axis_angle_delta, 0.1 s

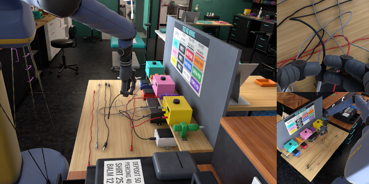R 639 -417 968, 14 11 -98, 60 78 17, 4, tips 0 -15 159, 15 10 160, -15 12 161. Base. Camera 304 -1469 1501, 32 85 -43, 94 -33 5

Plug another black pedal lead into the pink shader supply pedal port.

position: 2.9 4.1 0.7; rotation: 0.14 -0.16 0.98 9.7; gripper: 0.0; thumb: 0.0 1.0 -0.6; index: 0.0 -0.8 -0.4; middle: 0.0 -0.9 -0.5
base: 0.0 0.0 0.0
